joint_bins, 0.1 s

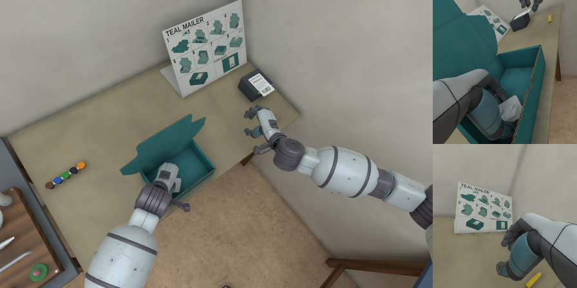R joints 24 64 -34 108 -1 -57 101, 683 -493 140, 47 0 -88, 68 -64 37, 38, tips 21 29 153, 30 87 154, 6 87 154. L joints 60 19 -73 83 42 -51 18, 694 -121 23, 0 -1 -100, -70 71 0, 53, tips 22 -18 153, 30 -92 155, 6 -92 155. Torso joints 552. Base. Camera 487 8 950, 22 -37 -90, -62 -77 16

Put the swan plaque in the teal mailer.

128 128 128 128 128 128 128 81 128 128 128 128 128 128 128 128 128 128 128 128 128 128 128 128 107 127 136 129 128 123 129 128 125 128 128 128 128 128
